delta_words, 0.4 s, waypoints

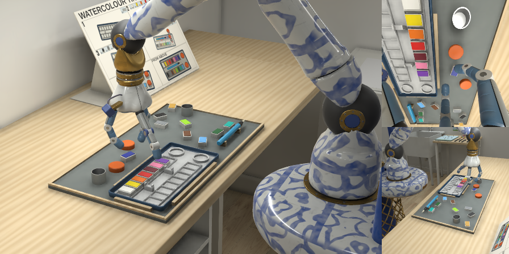R -132 648 1305, 0 100 0, -54 0 84, 101, tips 0 -112 126, 24 15 146, -30 17 147. Base. Camera 716, 0 42 91, 100 0 0

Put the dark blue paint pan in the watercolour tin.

R left 5 down 10 away 18 ccw 14t500500500i500500500m500500500 B500500500
